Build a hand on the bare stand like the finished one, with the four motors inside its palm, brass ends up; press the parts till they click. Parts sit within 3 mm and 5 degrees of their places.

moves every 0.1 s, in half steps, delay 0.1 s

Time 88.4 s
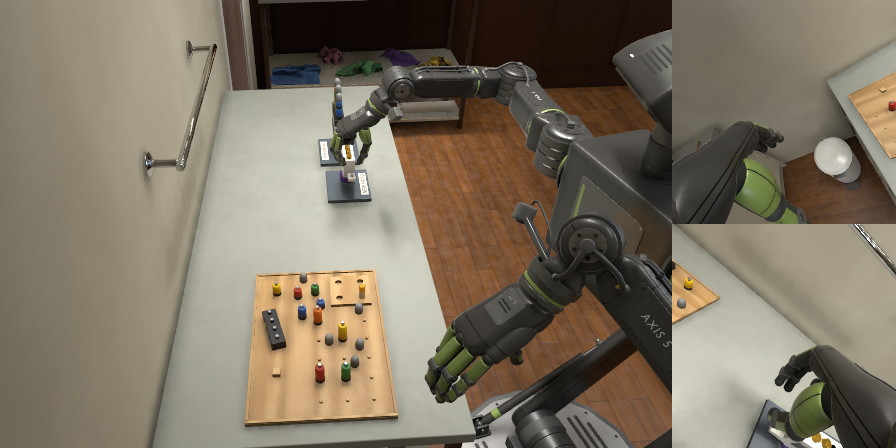C537 R514698565498600501400498493027t515525624i524568625m506568625r490541566l479539560e612656585 L548656371501600500596500527096t515512623i521394624m504394625r487393622l472396602e617645328

R506506385500498498500
R506508387
R506510387
R506512387
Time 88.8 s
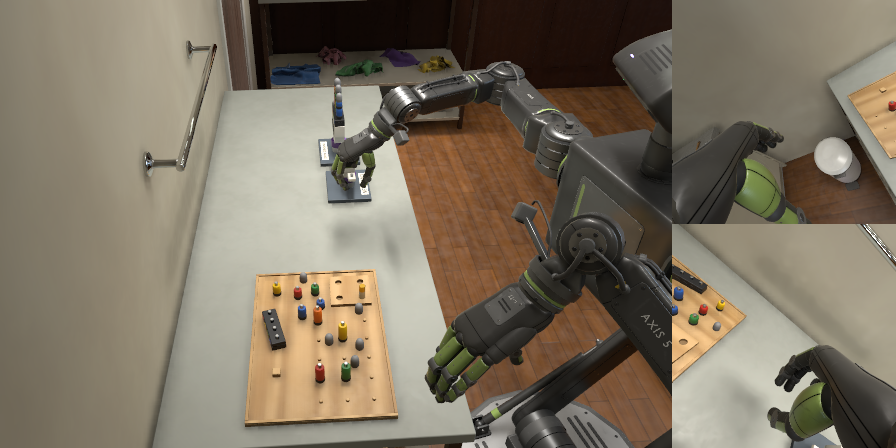C537 R515699541499600501400499492027t515525624i524568625m506568625r490541566l479539560e604655584 L548656371500600500596500527096t515512623i521394624m504394625r487393622l472396602e617644328

R504514387
R504516387
R505518389500500498500e408500462
R507522389e404500454
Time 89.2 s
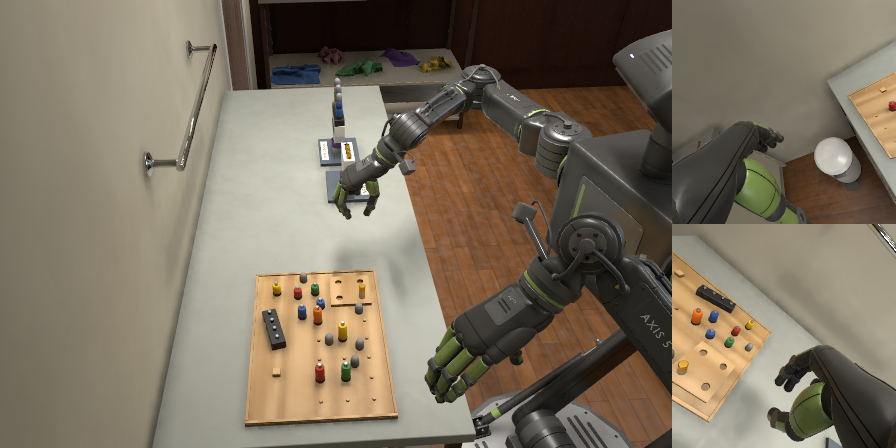C537 R516703517499600501400499492027t515525624i524568625m506568625r490541566l479539560e588655579 L548656371500600500596500527096t515512623i521394624m504394625r487393622l472396602e617644328

R507526391e405504444
R507534397e412510440
R506538410e422510435
R505542439e449516455
